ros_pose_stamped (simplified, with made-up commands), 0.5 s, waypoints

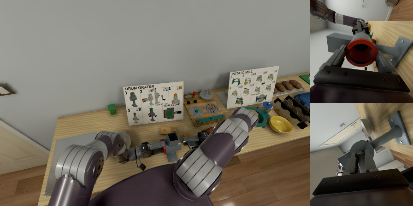R 264 -328 151, 39 92 -9, -34 6 -94, 23. L 284 -191 149, -16 -99 1, -1 -1 -100, 83. Base. Camera 12 -29 934, 58 -24 -78, -38 -92 0
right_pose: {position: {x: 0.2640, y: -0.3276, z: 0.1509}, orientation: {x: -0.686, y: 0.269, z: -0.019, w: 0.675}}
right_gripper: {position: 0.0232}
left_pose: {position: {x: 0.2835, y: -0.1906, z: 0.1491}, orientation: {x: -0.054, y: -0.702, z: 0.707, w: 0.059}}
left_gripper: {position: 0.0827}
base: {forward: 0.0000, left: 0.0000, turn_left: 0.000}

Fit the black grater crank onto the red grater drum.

right_pose: {position: {x: 0.2670, y: -0.3139, z: 0.1514}, orientation: {x: -0.686, y: 0.269, z: -0.020, w: 0.676}}
right_gripper: {position: 0.0000}
left_pose: {position: {x: 0.2833, y: -0.1943, z: 0.1484}, orientation: {x: -0.055, y: -0.707, z: 0.702, w: 0.059}}
left_gripper: {position: 0.0727}
base: {forward: -0.0001, left: 0.0000, turn_left: 0.000}
